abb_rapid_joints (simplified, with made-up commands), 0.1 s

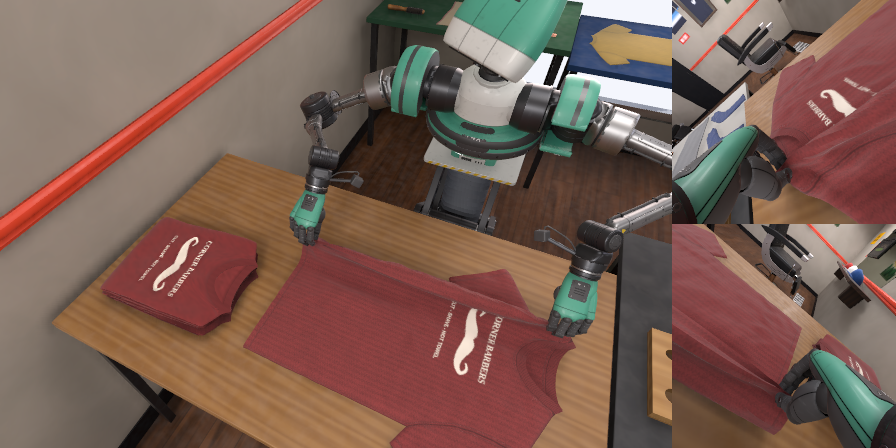R joints 30 64 -20 119 49 -75 36, 509 -298 885, -1 0 -100, 100 0 -1, 1, tips 15 42 122, 16 59 126, 3 57 125, -13 52 122, -28 53 109. L joints 81 80 -79 121 58 -60 49, 500 302 887, -2 1 -100, -100 -1 2, 0, tips 14 -43 122, 16 -59 125, 4 -57 124, -13 -54 122, -28 -56 109. Torso joints 213. Base. Camera 1127 102 1746, -59 -32 -74, -45 89 -3
T_ROB_R: MoveAbsJ [30.2,63.6,-19.6,119.2,48.8,-74.8,35.9], v10, fine, tool0;
T_ROB_R: g_MoveTo 0.7;
T_ROB_R: Set_thumb [14.7,42.3,122.4];
T_ROB_R: Set_index [16.0,59.4,125.6];
T_ROB_R: Set_middle [3.5,56.7,124.9];
T_ROB_R: Set_ring [-12.7,52.3,121.8];
T_ROB_R: Set_little [-28.1,53.2,109.2];
T_ROB_L: MoveAbsJ [81.5,80.4,-78.9,120.7,57.8,-60.3,48.7], v10, fine, tool0;
T_ROB_L: g_MoveTo 0.0;
T_ROB_L: Set_thumb [14.4,-43.0,121.9];
T_ROB_L: Set_index [16.4,-58.8,124.7];
T_ROB_L: Set_middle [4.1,-57.2,124.1];
T_ROB_L: Set_ring [-12.7,-54.2,122.1];
T_ROB_L: Set_little [-27.9,-55.7,109.1];
Set_torso [213.5];
Set_base [0.0,0.0,0.0];

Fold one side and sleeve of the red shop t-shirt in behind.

T_ROB_R: MoveAbsJ [35.5,60.6,-21.3,116.0,48.9,-77.5,33.7], v300, fine, tool0;
T_ROB_R: g_MoveTo 0.0;
T_ROB_R: Set_thumb [19.3,71.6,106.6];
T_ROB_R: Set_index [19.3,37.3,116.5];
T_ROB_R: Set_middle [4.3,47.9,121.2];
T_ROB_R: Set_ring [-12.6,51.7,121.7];
T_ROB_R: Set_little [-27.9,53.6,109.2];
T_ROB_L: MoveAbsJ [82.8,77.8,-77.5,117.6,59.8,-62.2,46.7], v150, fine, tool0;
T_ROB_L: Set_thumb [19.1,-70.6,106.9];
T_ROB_L: Set_index [19.4,-39.3,116.8];
T_ROB_L: Set_middle [4.6,-49.9,120.9];
T_ROB_L: Set_ring [-12.4,-54.3,121.3];
T_ROB_L: Set_little [-27.8,-55.6,109.1];
Set_base [0.0,-0.1,0.0];
